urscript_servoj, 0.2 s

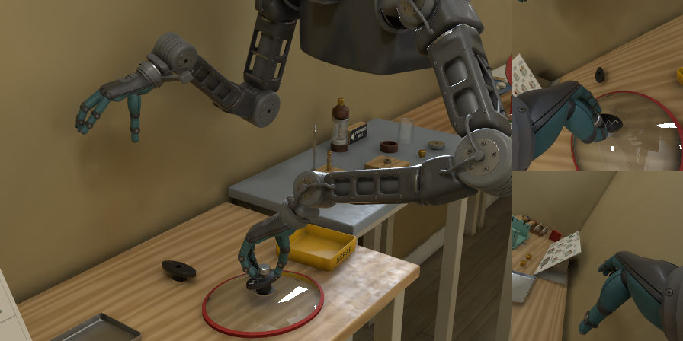R joints 3 12 -17 128 -7 -74 21, 522 -172 1144, 34 -1 -94, 94 0 34, 96, tips 15 -12 123, 21 106 124, 4 106 125, -13 107 122. L joints 15 51 -73 117 7 -41 35, 299 93 882, 0 1 -100, -69 72 0, 32, tips 15 -23 124, 21 -71 125, 4 -71 125, -12 -71 122. Torso joints 631. Base. Camera 995 1214 1622, -48 -80 -37, -86 52 0
servoj([0.0478, 0.2115, -0.2904, 2.2425, -0.1296, -1.2926, 0.3697]) # right
rq_move(0) # right
set_thumb([0.015, -0.012, 0.123]) # right
set_index([0.021, 0.106, 0.124]) # right
set_middle([0.004, 0.106, 0.125]) # right
set_ring([-0.013, 0.107, 0.122]) # right
servoj([0.2572, 0.8817, -1.2813, 2.0479, 0.1184, -0.7109, 0.6172]) # left
rq_move(169) # left
set_thumb([0.015, -0.023, 0.124]) # left
set_index([0.021, -0.071, 0.125]) # left
set_middle([0.004, -0.071, 0.125]) # left
set_ring([-0.012, -0.071, 0.122]) # left
set_torso([0.631])
set_base([0.000, 0.000, 0.0000])

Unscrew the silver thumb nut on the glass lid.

servoj([0.0474, 0.2119, -0.2898, 2.2428, -0.1284, -1.2931, 0.3694]) # right
servoj([0.5686, 0.9216, -1.5358, 1.9822, 0.5822, -0.5207, 0.1221]) # left
rq_move(171) # left
set_ring([-0.012, -0.070, 0.122]) # left
set_base([0.000, 0.000, 0.0001])
